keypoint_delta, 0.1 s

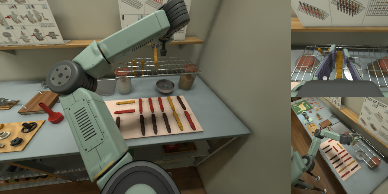R 54 157 585, -15 55 82, 99 3 16, 20. Base. Head -6 43. Camera 476, 0 68 73, 100 0 0

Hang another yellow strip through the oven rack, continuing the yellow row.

R501516521501462519483462518 B500500500
